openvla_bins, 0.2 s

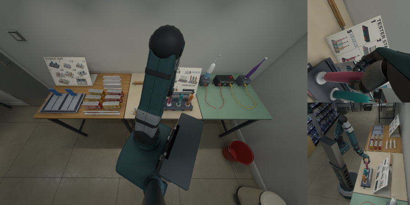R 143 -66 867, 40 47 79, -8 -84 54, 20, tips 15 27 125, 24 63 125, 6 62 126. Base. Head -64 57. Camera 895, 0 -54 -84

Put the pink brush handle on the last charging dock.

128 131 132 128 128 128 15 128 128 128 128 128 128 128 128 128 128 128 128 128 128
